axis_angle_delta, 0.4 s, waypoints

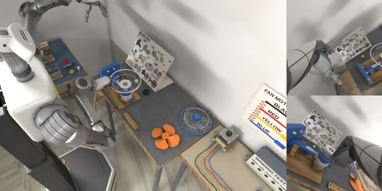R 439 95 999, 41 -2 -91, 91 2 41, 0, tips 18 44 133, 18 55 135, 7 49 68, -11 47 60. L 529 385 1314, 0 0 -100, -100 0 0, 104, tips 9 10 133, 25 -112 135, 7 -113 135, -11 -113 131. Base. Camera 122 -718 1959, 36 52 -77, 83 -56 1

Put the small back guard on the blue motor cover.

right position: 0.0 0.0 -3.5; rotation: 0.44 -0.84 0.33 0.2; thumb: 0.4 4.0 -2.4; index: 1.0 -4.7 -3.4; middle: 0.0 0.0 0.0; ring: 0.0 -0.1 0.0
left position: 0.0 0.0 0.0; rotation: 0.44 -0.89 -0.14 0.1
base: 0.0 0.0 0.0
